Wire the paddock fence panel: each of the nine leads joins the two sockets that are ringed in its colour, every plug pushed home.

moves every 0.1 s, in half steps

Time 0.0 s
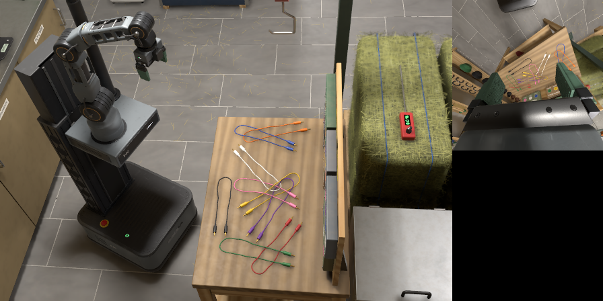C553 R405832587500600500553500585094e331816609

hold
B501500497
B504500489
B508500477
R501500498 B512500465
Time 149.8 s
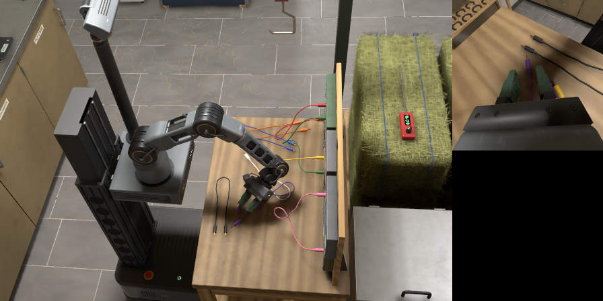C553 R476940504434552446436500577032e453852541

hold
R497502497
R482514484
R467526471
R461536464
R463542465500498500500
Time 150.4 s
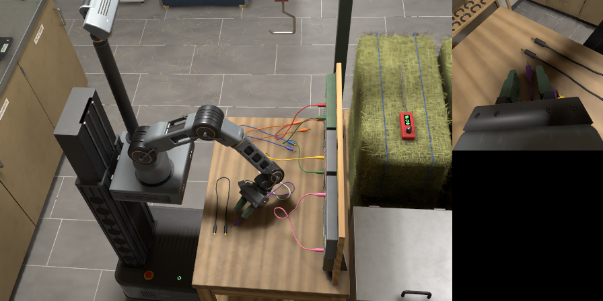C553 R471945499434551446436500577032e453853537

R476538477
R490530492500500500468
R498520499
R500510500
R500504500
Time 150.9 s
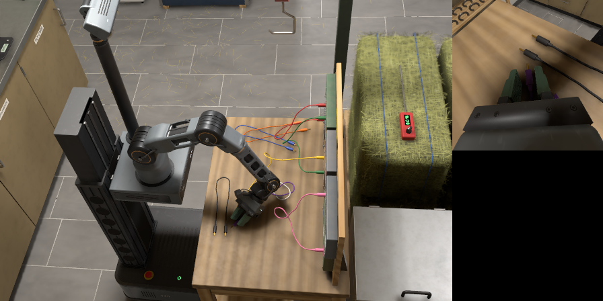C553 R468952495434551445436500577023e454857535

hold
hold
hold
hold
R501476506500490502500
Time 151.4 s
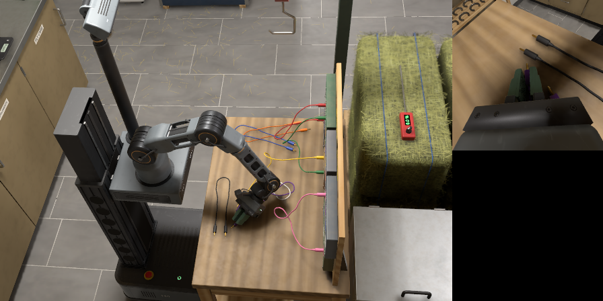C553 R468951496434551445435500576012e455857535

R509450510500478502500
R520436516499462504500
R528442522497450507500
R536450531497444507500
R539456536497442507500
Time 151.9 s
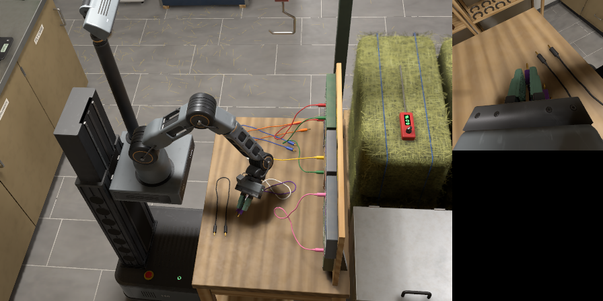C553 R474936502461548421410497543012e448844545

R543458543497444507500
R548458548497444505500
R554454555499442504500
R557452561499442506500
R562450564497442507500
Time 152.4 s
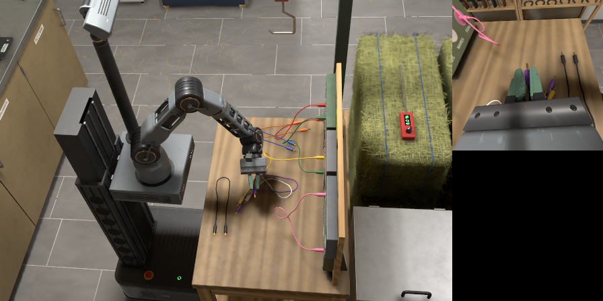C553 R489924516504545411401492491012e438834555

R565448561497442505500
R567446552497442505500
R570444543496442507500
R574444534494442508500
R576446528496442507500
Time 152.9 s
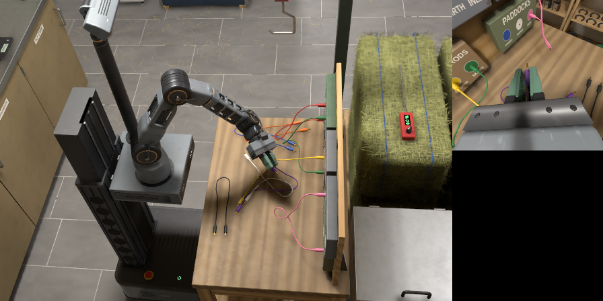C553 R508909529547543423420484442012e428827558

R577450521497442507500
R578452517497442507500
R575454515498442509500
R573454516498442511500
R573456512498444511500
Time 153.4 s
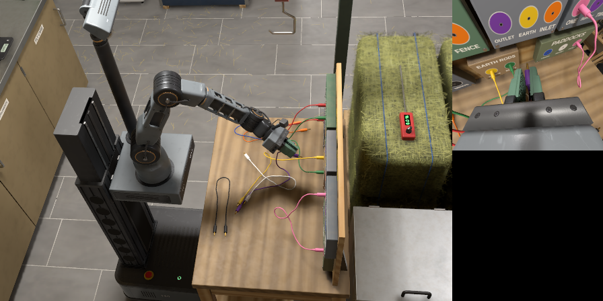C553 R528897533577547456463477410012e422824553

R568462509498450509500
R560472503497464507500
R552480496499478502500
R536490496500488500500
R516496498
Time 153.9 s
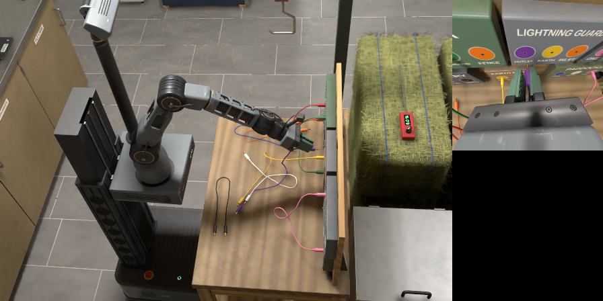C553 R541891534583550475487474404012e426826550

R504498499500498500500
R502500500
hold
hold
hold
